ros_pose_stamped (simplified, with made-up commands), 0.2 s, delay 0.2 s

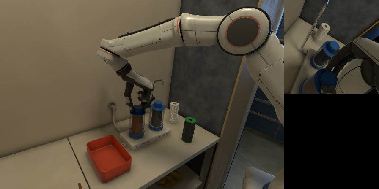R 660 -69 995, -1 0 -100, -50 -87 0, 35, tips 22 37 176, 34 92 177, 9 93 178, -14 58 86, -30 57 78. Base. Camera 271 488 1326, 51 -78 -37, -82 -57 6
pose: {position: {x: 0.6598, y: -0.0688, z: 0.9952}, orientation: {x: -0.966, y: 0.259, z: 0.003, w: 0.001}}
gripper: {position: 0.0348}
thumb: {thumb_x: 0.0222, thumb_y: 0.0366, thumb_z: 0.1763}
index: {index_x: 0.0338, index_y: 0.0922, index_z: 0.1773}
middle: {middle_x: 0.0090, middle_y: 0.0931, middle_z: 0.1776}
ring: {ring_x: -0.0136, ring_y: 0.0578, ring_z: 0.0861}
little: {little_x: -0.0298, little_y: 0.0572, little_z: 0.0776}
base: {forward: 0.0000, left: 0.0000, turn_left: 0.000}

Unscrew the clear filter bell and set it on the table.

pose: {position: {x: 0.6591, y: -0.0703, z: 0.9987}, orientation: {x: -0.994, y: -0.106, z: 0.001, w: 0.003}}
gripper: {position: 0.0194}
thumb: {thumb_x: 0.0242, thumb_y: 0.0706, thumb_z: 0.1663}
index: {index_x: 0.0319, index_y: 0.0786, index_z: 0.1734}
middle: {middle_x: 0.0080, middle_y: 0.0764, middle_z: 0.1717}
ring: {ring_x: -0.0147, ring_y: 0.0592, ring_z: 0.0809}
little: {little_x: -0.0304, little_y: 0.0591, little_z: 0.0725}
base: {forward: -0.0001, left: -0.0002, turn_left: 0.000}
